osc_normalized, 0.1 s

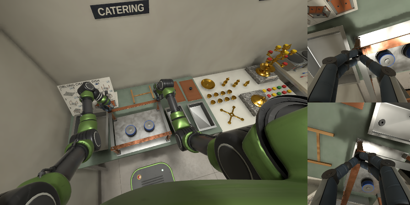R 627 -193 218, 0 0 -100, -93 -38 0, 3, tips 0 -10 145, 12 10 146, -12 9 147. L 621 201 218, 0 1 -100, -37 -93 -1, 3, tips 0 10 146, 12 -10 147, -12 -10 147. Base. Camera 98 -18 1026, 51 -13 -85, -25 -97 0

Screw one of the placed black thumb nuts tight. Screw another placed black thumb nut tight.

[0.000, 0.000, 0.000, 0.000, 0.003, 0.292, 0.87, 0.000, 0.000, 0.000, 0.000, 0.000, 0.000, 0.000, 0.000, 0.000, 0.002, 0.005, 0.002, 0.000, 0.004, 0.305, 0.91, 0.000, 0.000, 0.000, 0.000, 0.000, 0.000, 0.000, 0.000, 0.000, 0.000, 0.000, 0.000]
